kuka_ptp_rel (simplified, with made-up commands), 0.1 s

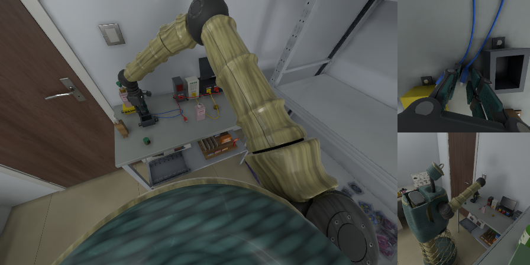R joints 115 1 42 79 -49 -55 -18, 825 94 27, 0 -1 -100, -94 34 0, 24. Torso joints 622. Base. Head -20 52. Camera 121 -26 613, 58 -21 -79, -34 -94 0

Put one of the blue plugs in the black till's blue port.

GRIP(0.0)
